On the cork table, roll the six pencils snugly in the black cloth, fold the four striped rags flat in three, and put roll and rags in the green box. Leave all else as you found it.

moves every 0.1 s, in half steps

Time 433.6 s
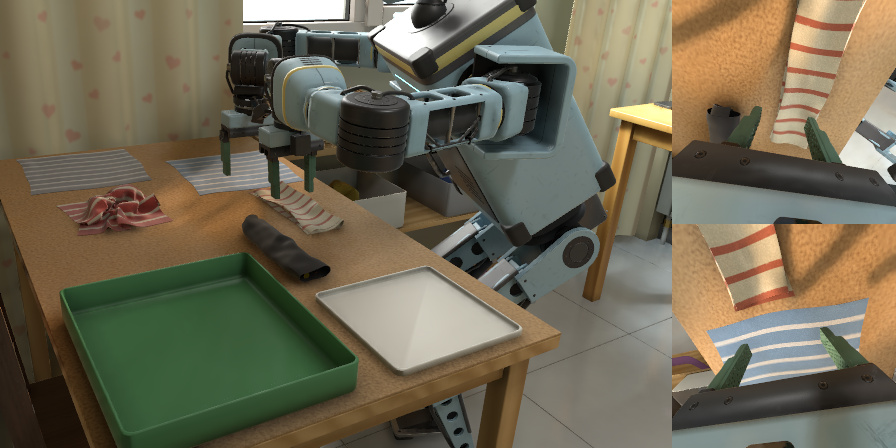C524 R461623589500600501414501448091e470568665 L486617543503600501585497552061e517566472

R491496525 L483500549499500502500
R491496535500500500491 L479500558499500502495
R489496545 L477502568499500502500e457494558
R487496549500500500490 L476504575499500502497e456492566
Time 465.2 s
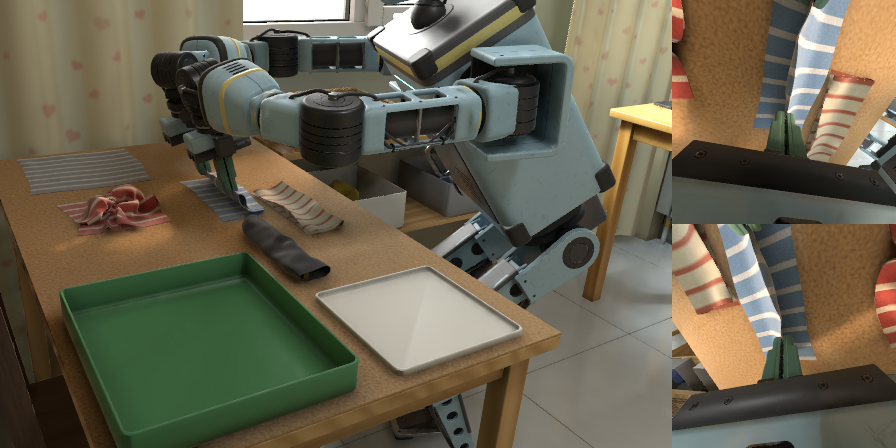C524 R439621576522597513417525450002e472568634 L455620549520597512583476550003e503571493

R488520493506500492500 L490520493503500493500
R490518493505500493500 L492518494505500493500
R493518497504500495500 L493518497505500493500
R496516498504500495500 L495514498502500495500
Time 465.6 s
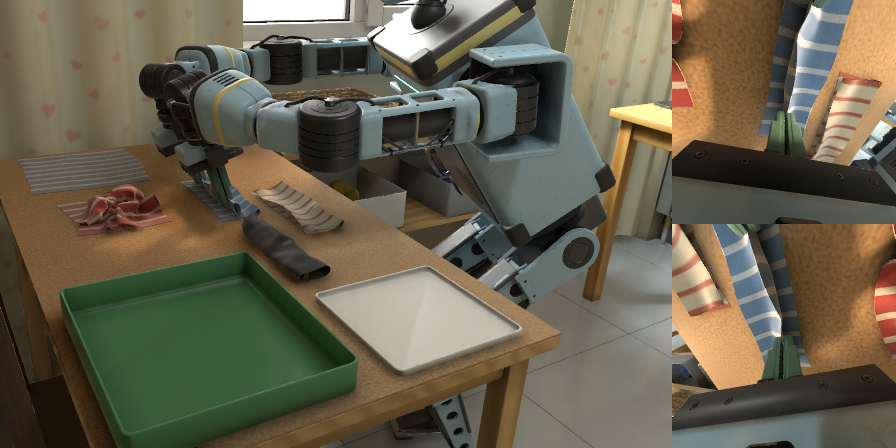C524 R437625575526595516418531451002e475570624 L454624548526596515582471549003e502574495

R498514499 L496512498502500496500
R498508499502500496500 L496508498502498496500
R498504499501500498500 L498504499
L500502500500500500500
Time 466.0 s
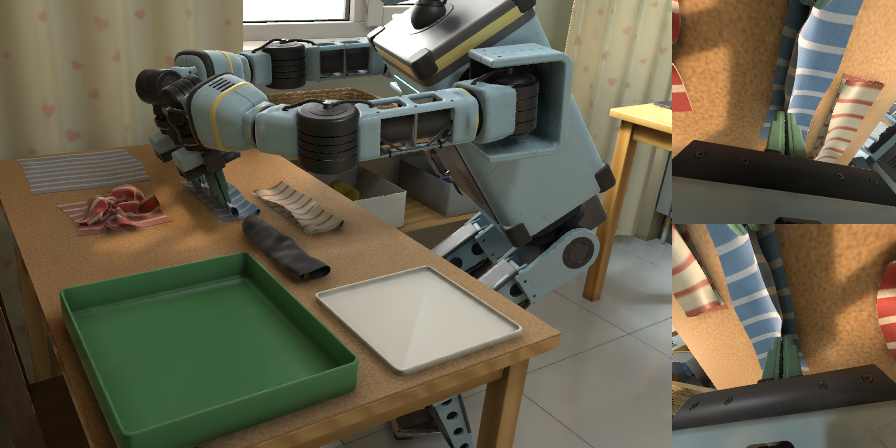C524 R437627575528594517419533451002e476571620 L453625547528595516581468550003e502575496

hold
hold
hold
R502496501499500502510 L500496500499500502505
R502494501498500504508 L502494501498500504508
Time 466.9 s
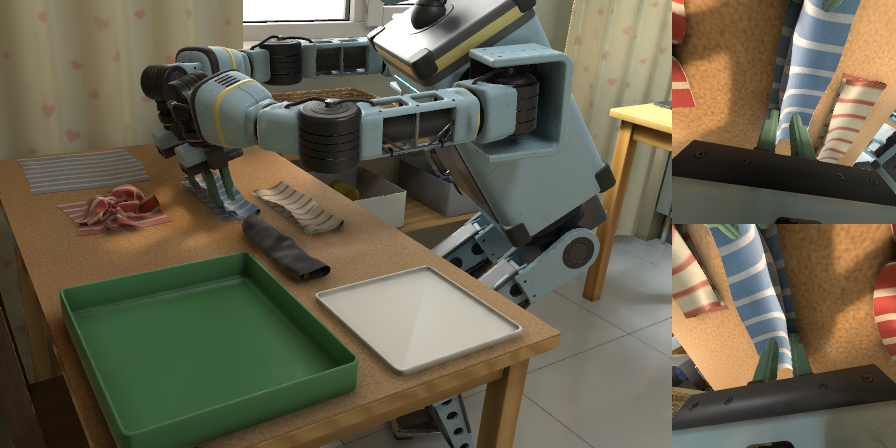C524 R437625575524596515418528451017e474570626 L453624547523596514582473550018e502574495

R496498498493500510500 L496498498493500510500
R495500496493500512508 L495500496493500510507
R493498495493500510500 L495500496493500510500e503488493
R495498498494500508508 L495500496495500511508
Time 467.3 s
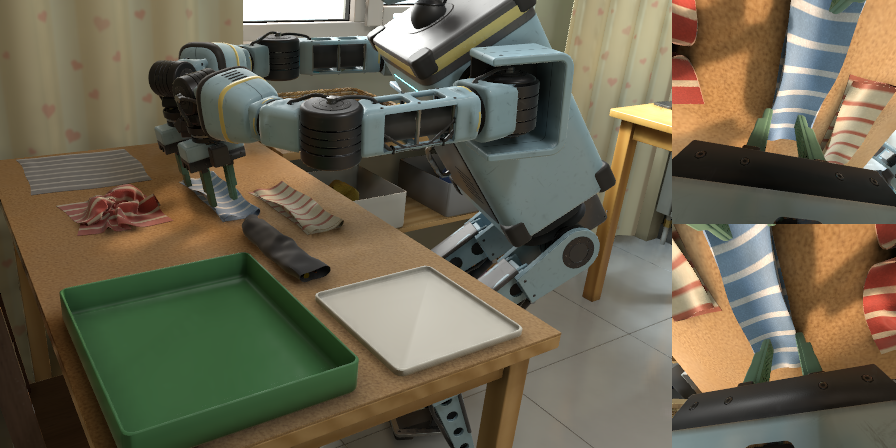C524 R436625574516598510416519449032e472569632 L452624547515598508584483551033e503572493

R495498498494500508500 L493498497496500509500
R493498495495500507509 L493498497495500507510
R492498494496500505500 L493496497496500505500
R492496494498500505508 L493496495498500505507
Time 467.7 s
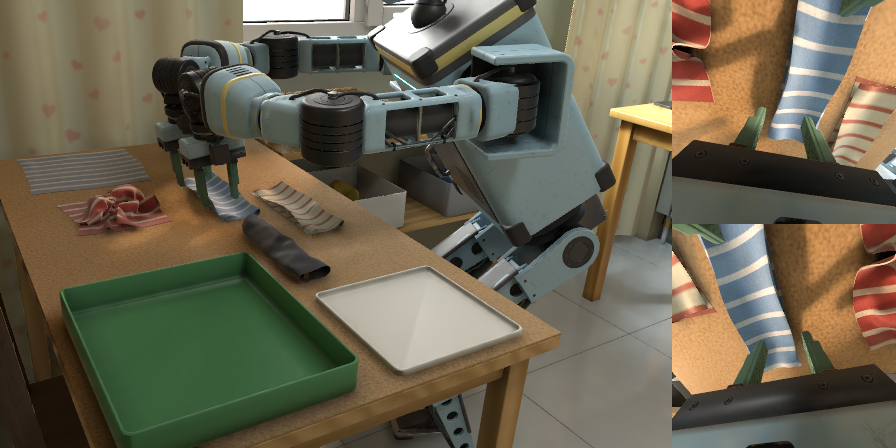C524 R434625573511599506415513449049e472569634 L451624546510599505585489552051e503571493

R493496497498500505500 L493496495498500505500
R495496498498500504503 L493496497498500504503
R495498498497500503500 L495498498
R497498497 L496498498499500502500
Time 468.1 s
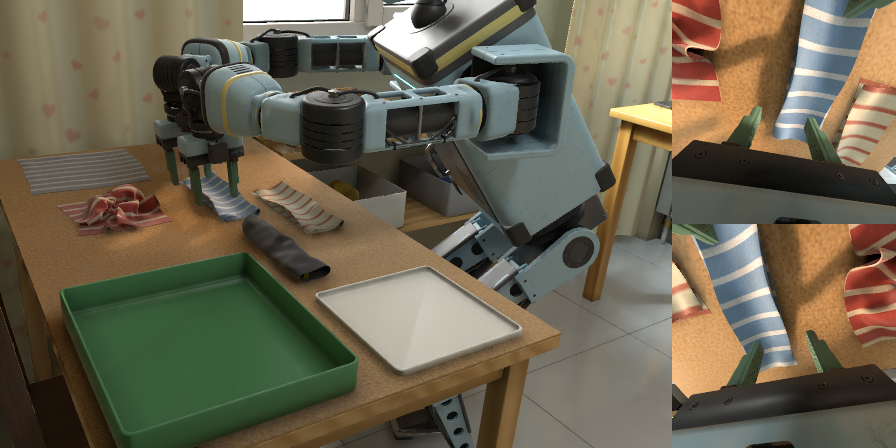C524 R433624573508600505415509448060e471568635 L450623545507600504585492552061e503570492

hold
hold
hold
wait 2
R500484500 L500484500
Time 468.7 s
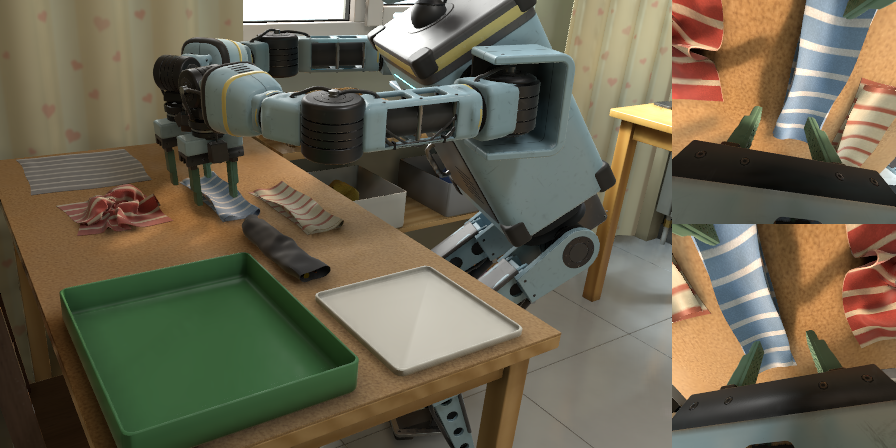C524 R433624573507600504415509448060e471568635 L449623545506600503585493552061e503570492

R500468500 L498468499
R500462500 L500464500
R500470500500500500497 L502470501500502500497
R499474502500502500497 L501474503500502500497
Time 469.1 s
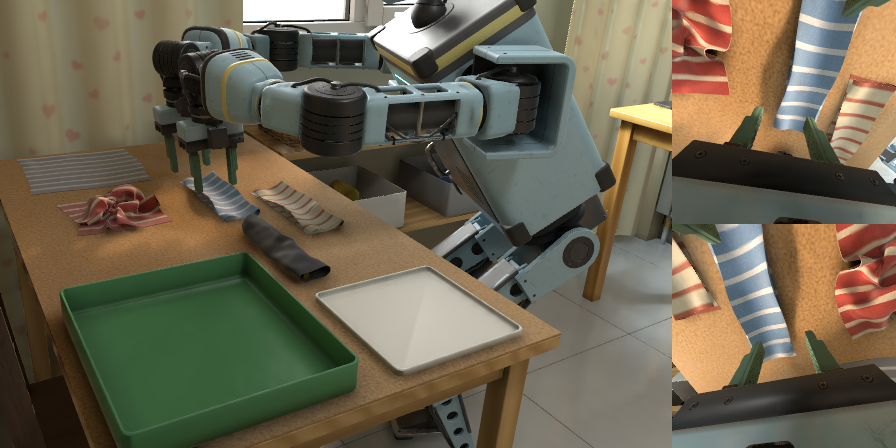C524 R433616573507600504415508449057e471565635 L449615545506600503586493551058e503567492

R500476504500502500496 L502476505500502500496
R500480511500502500500 L505480509
R500482515499504502492 L508482512499504502492
R500482520499506502500e495486526 L510482517498506504500
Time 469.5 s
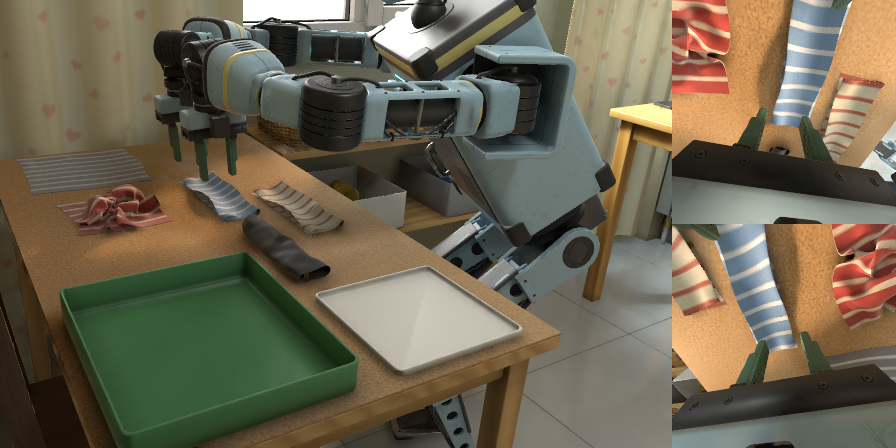C524 R433612575507600503413507451045e471563638 L451611547505600503587494549046e503565493

R501482522499508502489e495484531 L514482523498508504489e497482507
R503484528498508504500 L516484529499508502500
R504486530498510504487 L518486530499510502487
R503488534498510504500 L519490532498512504500
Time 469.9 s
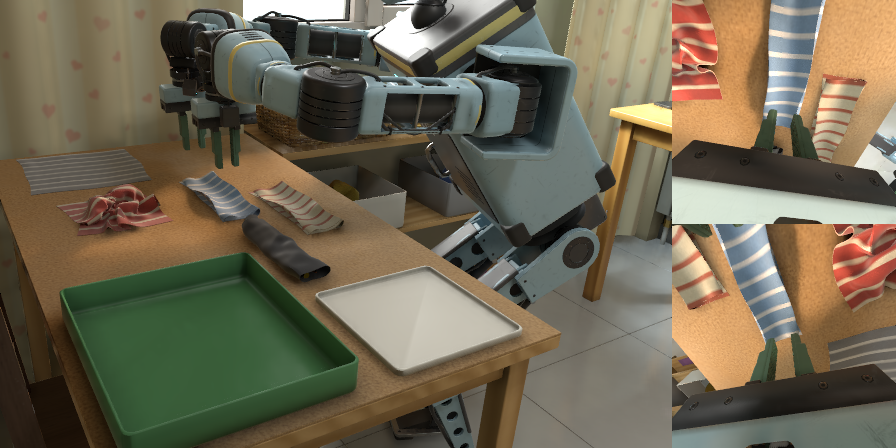C524 R434609581504600502410505457021e470560646 L454608553503600501590497543021e502562494

R501490538498512504487 L520492535498512505487
R502494540498512504500 L524494541498512505500
R503496538498512504500 L524496541498512504500
R502498525499508502500 L514498523499508502500
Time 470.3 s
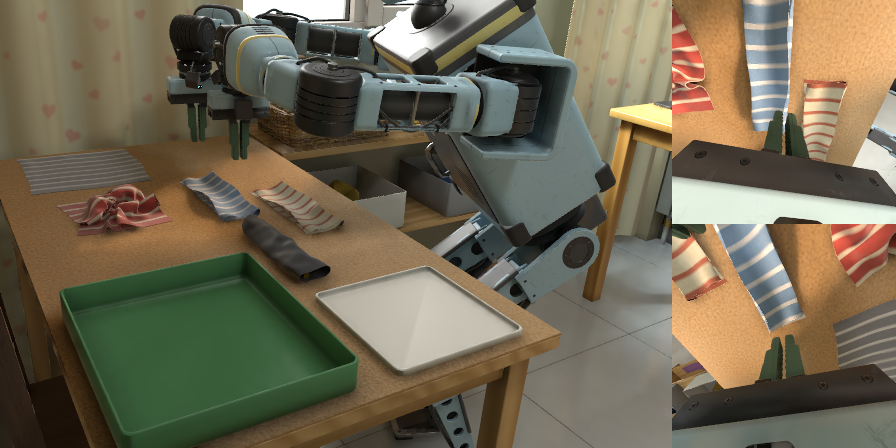C524 R434607589501600500406501465006e470560656 L459606562500600500594500535006e501561498

hold
R500500500500500500500 L500500500
L500500500
hold
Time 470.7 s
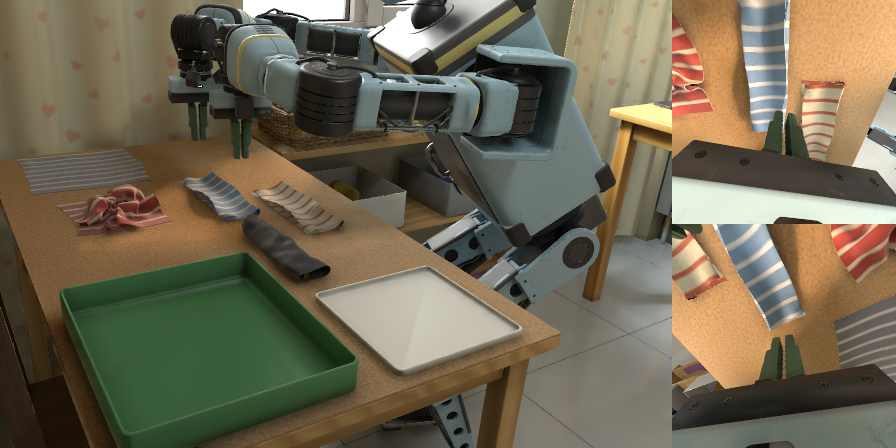C524 R434607590501600500406501465006e470560658 L459606562500600500594500535006e500561498

B501500501
B508499505
B522497514
B537495523
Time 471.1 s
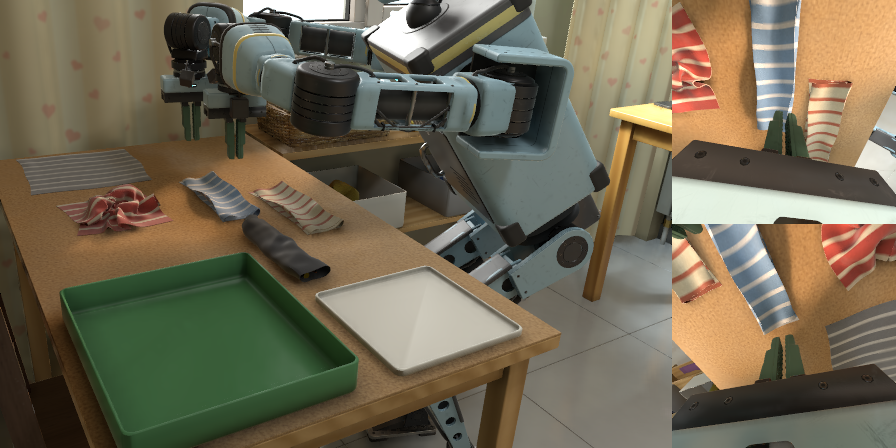C524 R429607585501600500407501462006e465560655 L455606558499600500593501537006e498561496

B549494530
B556494535
B557494536
R501500498 B554494535
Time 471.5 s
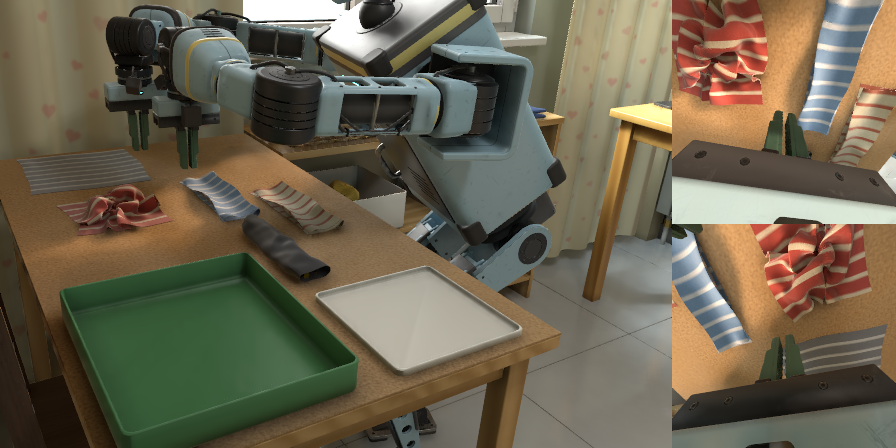C524 R406607566501600501412501453006e436560640 L435606542500600500588500547006e486561486

B546495529
B534496522
B519498512
hold
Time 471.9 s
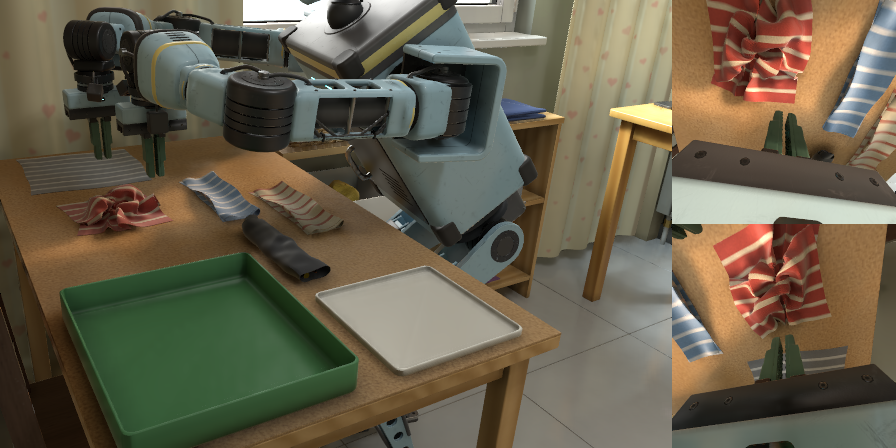C524 R395608555501600501415502448006e418560628 L424607532500600500586500552006e478561477

hold
hold
hold
hold
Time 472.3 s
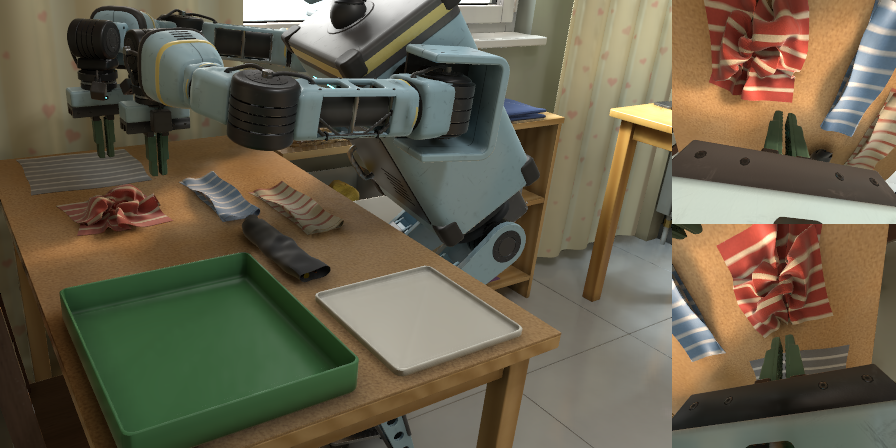C524 R396607555501600501414501448006e419560629 L426606533500600500586500552006e478561478

hold
hold
hold
hold
R480506487 L499512502
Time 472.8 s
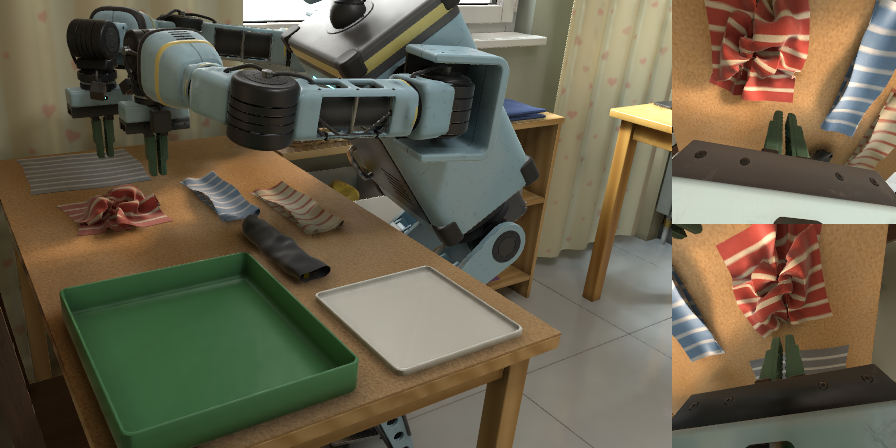C524 R396607555501600501414501448006e418560629 L426606533500600500586500552006e478561478

R461512474 L500524504
R455516469 L498530504
R458516471 L499528502
R463518475 L500526504
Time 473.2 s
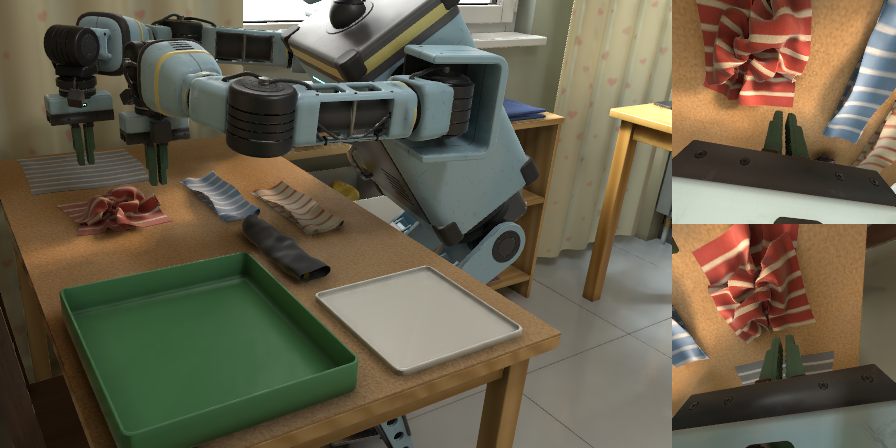C524 R387610549501600501414501448006e420562618 L425612533500600500586500552006e478564478

R468518479 L500526504
R474518484 L499524502
R481520488 L500524500
R487524490 L500524500
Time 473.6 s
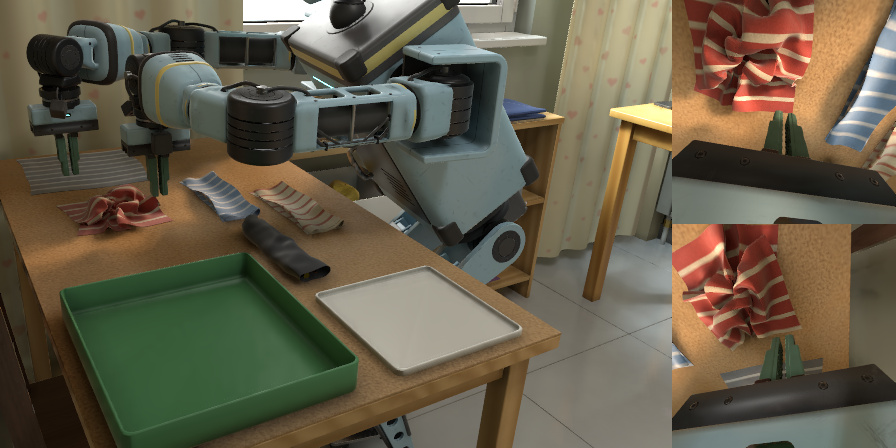C524 R381614546501600501414501448006e423564610 L425617534500600500586500552006e478567478

R492526494 L499524502
R493530497 L499524502
R495534496 L499524502
R495536496 L500524500
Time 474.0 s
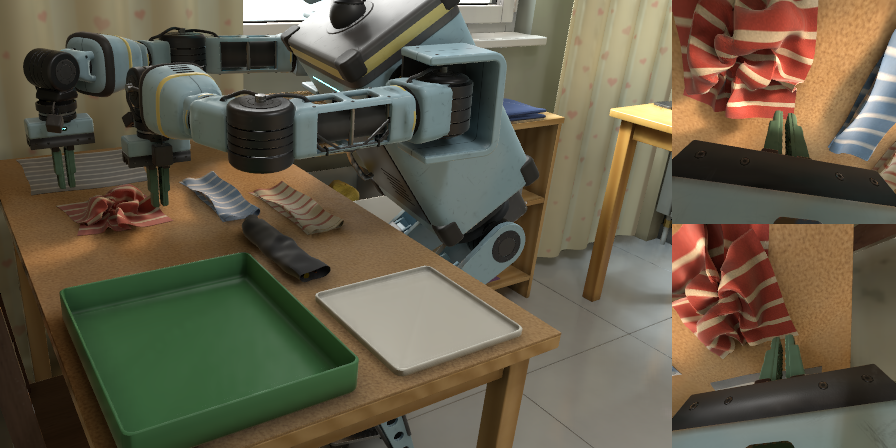C524 R380620544501600501414501448006e424567607 L425623534500600500586500552006e477570478

R496534498 L500522500
R496530498 L500518500
R497526497 L500516500
R499520497 L500512500e500500500
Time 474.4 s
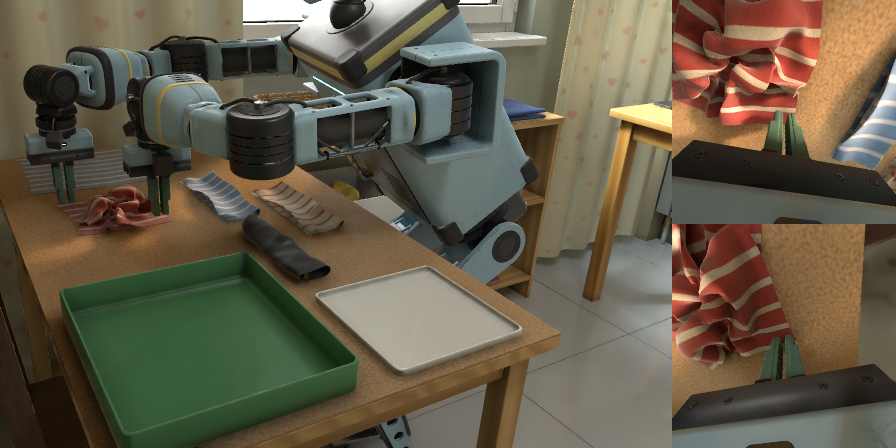C524 R379627544501600501414501448006e425571606 L425627534500600500586500552006e478573478

R500512500 L500508500
R500506500
hold
hold
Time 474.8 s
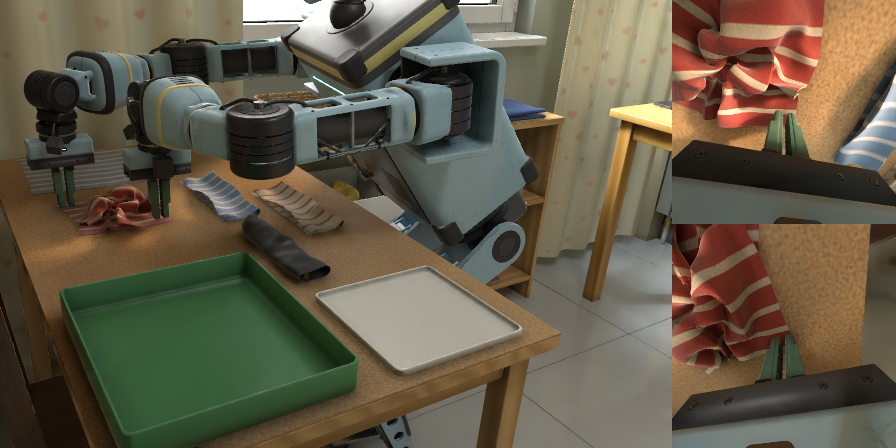C524 R379629544501600501414501448006e425571606 L425628534500600500586500552006e478572478

hold
R500502500 L500504500
R500508500 L500508500
R500510500 L500510500
R500510500 L500508500
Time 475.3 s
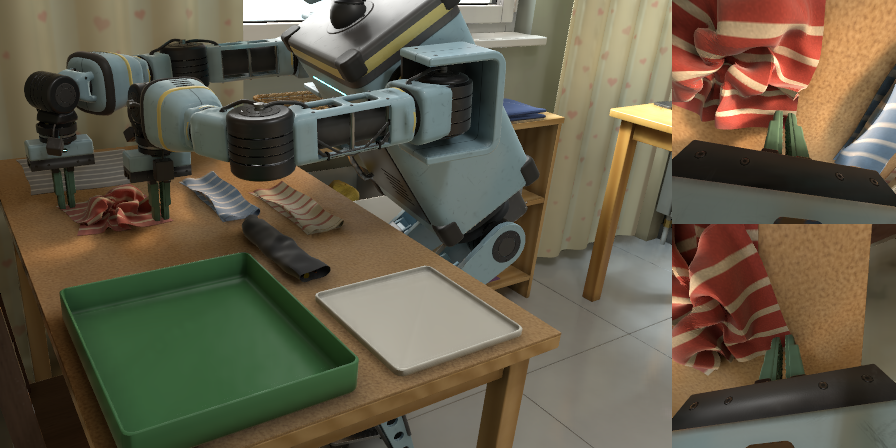C524 R379629544501600500415501448006e425572605 L425629534500600500586501552006e478573478

L500508500
R500508500
R500506500 L500506500
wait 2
L500504500
hold
R497506501 L503506499
R497506503 L505504498
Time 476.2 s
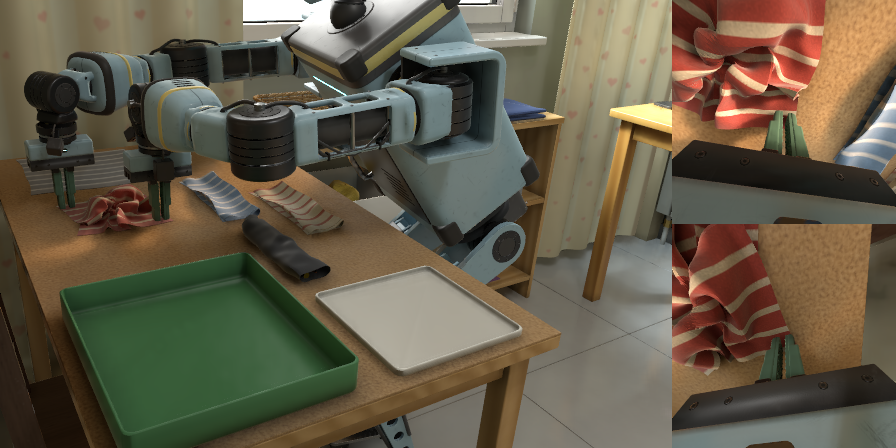C524 R379629544501600500415501448006e425572605 L425629534499600500586501552006e478573478

R496506505 L510504498
R493506506 L512506497
R491506507 L515506496
R490506509 L519506497
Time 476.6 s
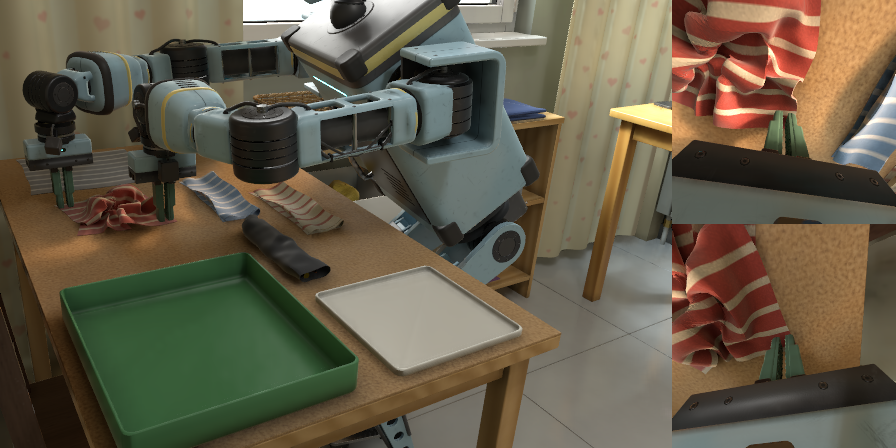C524 R378629545501600500415501448006e425572605 L428629533499600500586501552006e479573477

R489506510 L521506496
R487506510 L522506494
R487506510 L524506495
R487506510 L524506495
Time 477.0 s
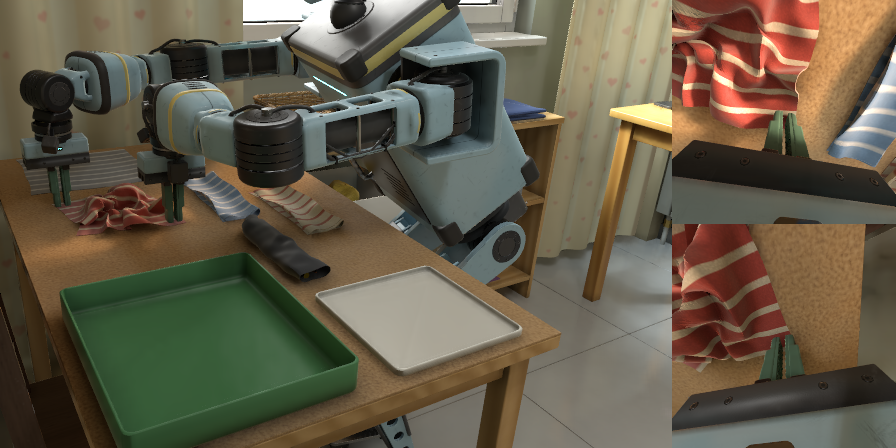C524 R376629546501600500415501448006e425572605 L432629533499600500586501552006e481574474

R486506511 L524506495
R486506511 L524506495
R489506510 L524506495
R489506510 L522506494
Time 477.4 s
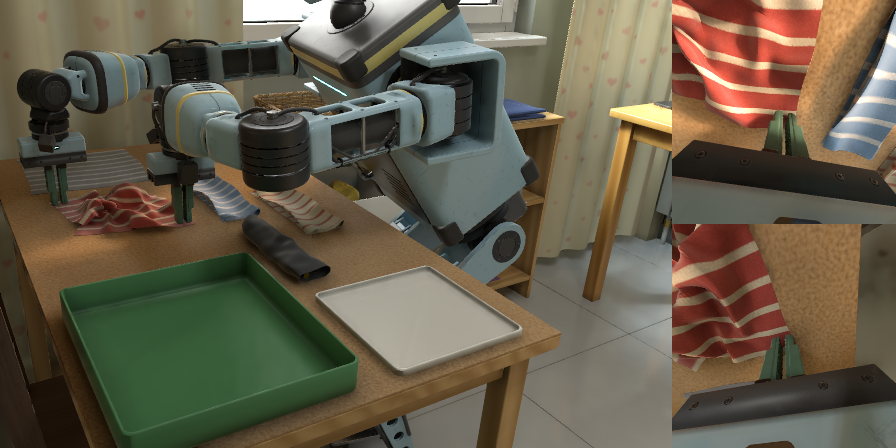C524 R374629547501600500415501448006e425572605 L436629532499600500586501552006e483574471

R489506510 L519506495
R490506509 L519506497
R490506509 L517506496
L512506497
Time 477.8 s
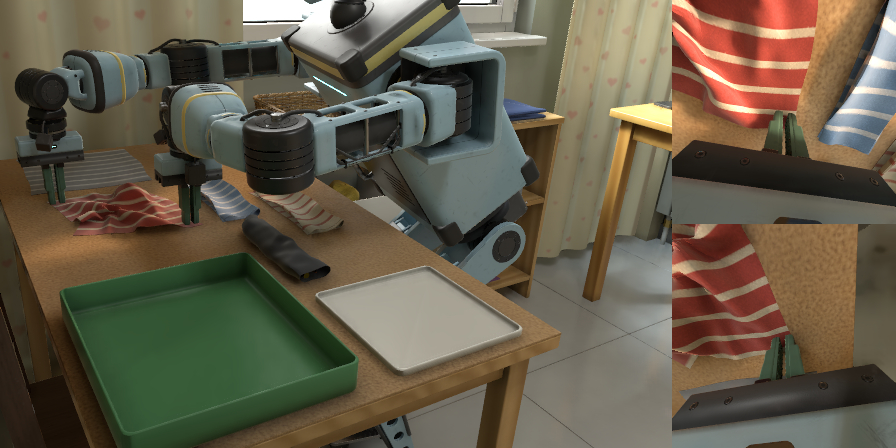C524 R372629549501600500415501448006e425572604 L440629531499600500586501552006e485574469

R493506506 L510506498
hold
hold
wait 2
R498496504 L503496499
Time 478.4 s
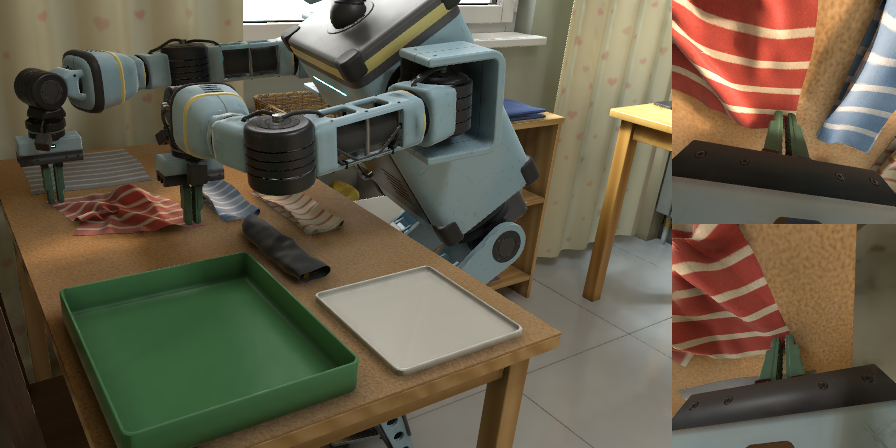C524 R372629549501600500415501448006e425572604 L441629531499600500586501552006e485574469

R498486504 L503486499
R497476501 L500476500
R500472500 L500472500
R507470503 L491470496500502500500
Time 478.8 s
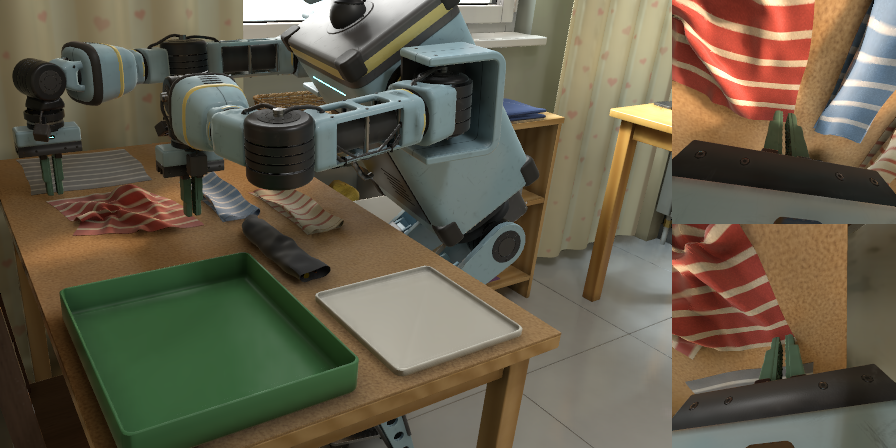C524 R372624549501600500415501448006e425569605 L441624531500600500586500551006e485572468

R515468511500498500500 L478468490
R527466518500496500500 L463468484500504500500
R536468522500494500500 L452468479500506500500
R540474524500492500500 L447474477500508500500
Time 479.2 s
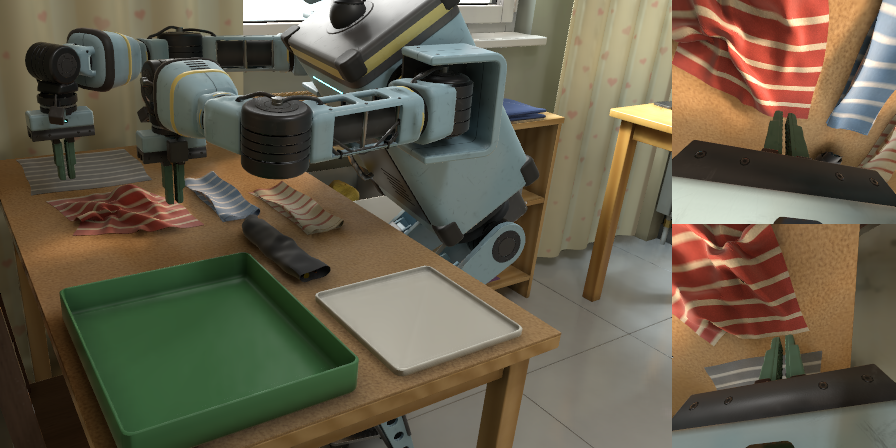C524 R378618553500600501416500445006e421567616 L432617527500600500588500548006e483569470

R542482525501492498500 L444482478500508500500
R543492526501488498500e489494554 L443492480500510500500e484488521
R545498526501484498500 L443500481500512500500e483490523
R550502526498480499500 L438504482499512502500
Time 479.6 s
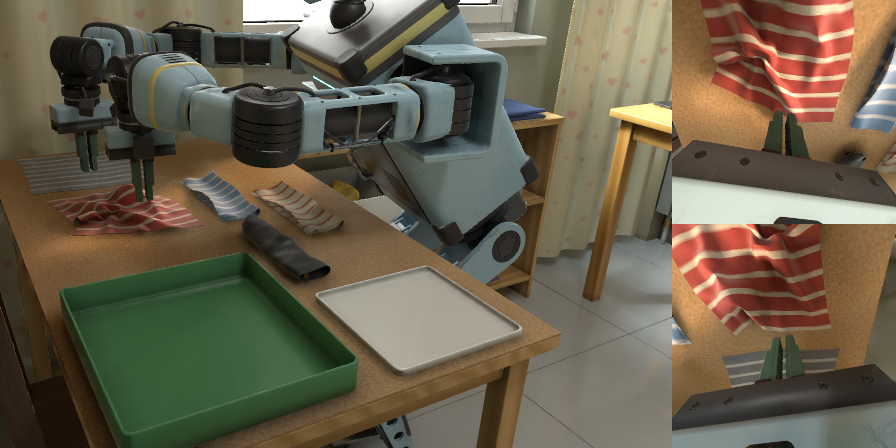C524 R388616559500600501422501437006e418566628 L420615523500600500591500541006e480566474

R554506526498478499500 L434508480499514502500
R553506528501474498500 L434510482500516500500
R552506525501472498500 L435510485500516500500
R548508521500474500500 L440510487499514502500
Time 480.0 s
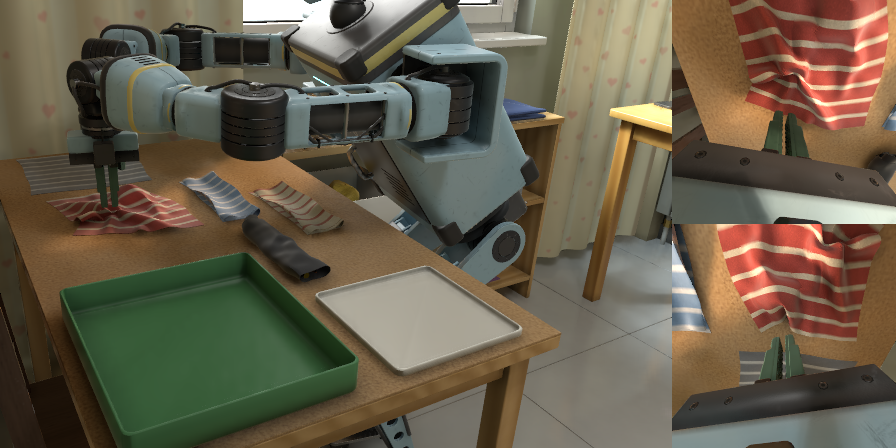C524 R399617565500600500436501423006e417568638 L405617519500600500595500530006e474567483

R542510518500476500500 L448510490499514502500
R533510514501480498500 L458512492499512502500
R524510510501486498500 L470512493499508502500
R514512504500490500500 L482514496500506500500
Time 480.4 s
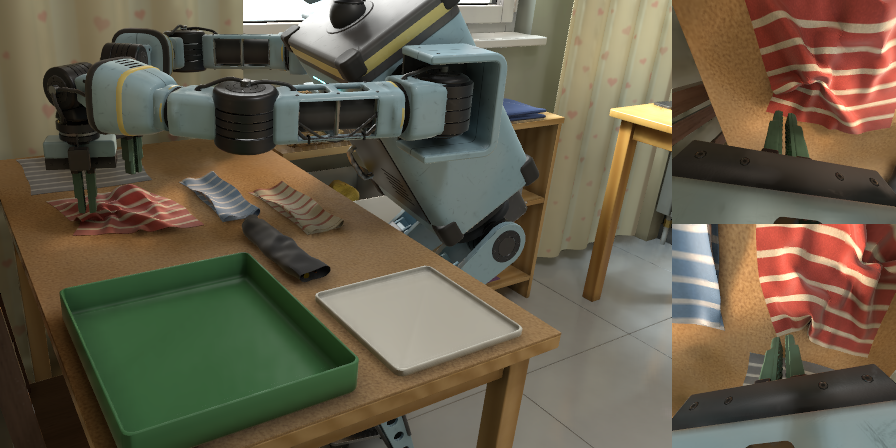C524 R406620567501600501447501415006e418570643 L397620517500600500597500523006e470568492

R508518501500492500500 L490518498500504500500
R504524500e500504500 L494522499500504500500
R503528499500496500500 L494524499
R503528499500496500500 L496524500500502500500
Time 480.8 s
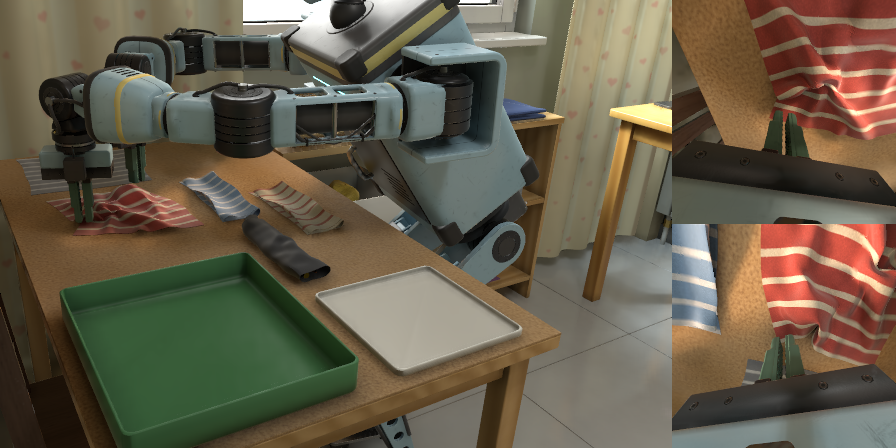C524 R407625567500600501450501413006e418571644 L396625517500600500598500520006e469570495

R504528500 L496522500
R503520499500498500500 L497518501500502500500
R502514501 L500512500
L500506500
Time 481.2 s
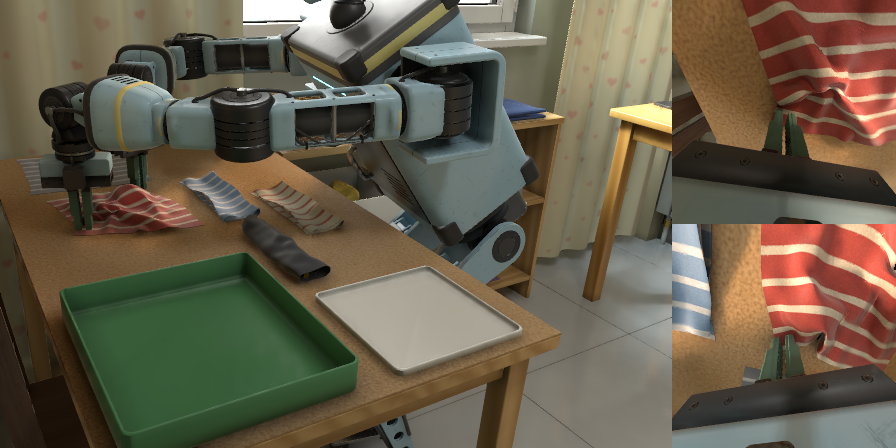C524 R407629567501600501451501413006e418574644 L395628517500600500598500519006e469572496

R500502500
hold
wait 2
R497504497 L500504500
R496508494 L500508500
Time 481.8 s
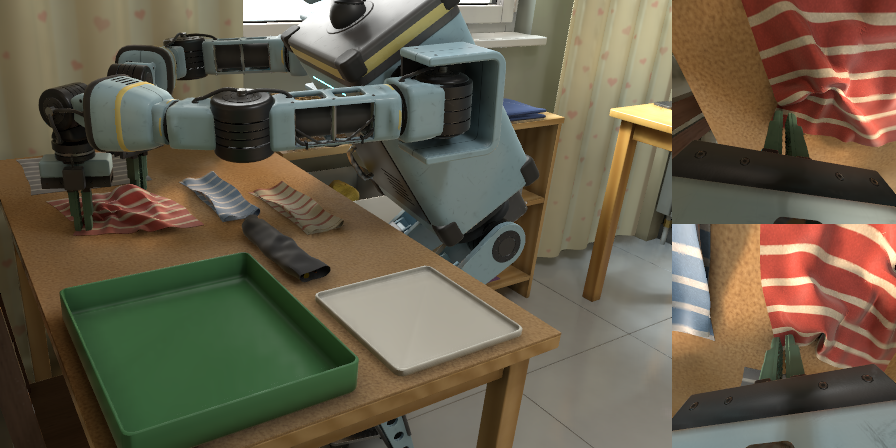C524 R407629567501600501451501413006e418574643 L395628517500600500598500519006e469572496

R498510495 L500508500
R499506497 L500506500
R498506499
hold
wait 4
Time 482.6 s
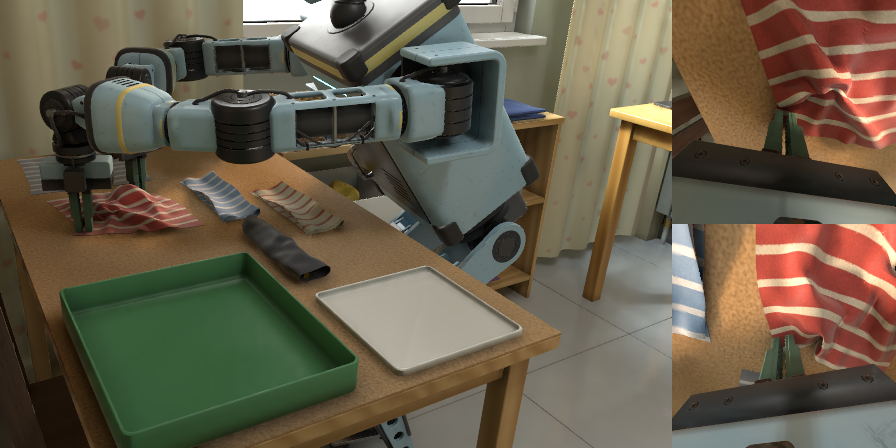C524 R407630566501600501451501413006e418575643 L395629517500600500598500519006e469573496

R500504500 L499506497
R502504501500502500500 L499506497500498500500
R503504503500506500500 L500506496500496500500
R505506504500508500500 L499506493498494499500
R508506508500510500500 L500506489498492499500
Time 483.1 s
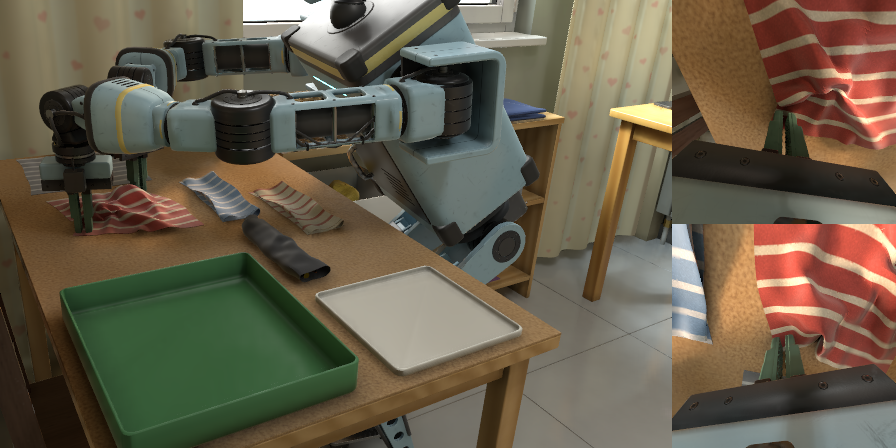C524 R407630567500600501449501414006e418575643 L395629517500600500598500521006e469573496

R509506510501512498500 L501506487500492500500
R510506511501514498500 L500506485500492500500
R513506510501514498500 L500506485498490499500
R512506512503516499500 L501506483498488499500
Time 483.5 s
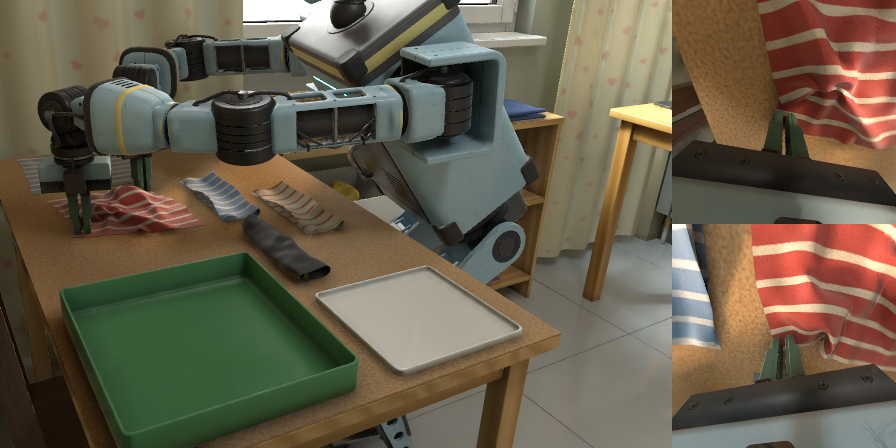C524 R409630569500600500440500420006e418575645 L395629515500600500596500527006e470573495

R514506513503516499500 L500504480498488499500
R513506515501518498500 L500506480500488500500
R513506515501518498500 L501506483500488500500
R514506513500518500500 L501506483499488497500
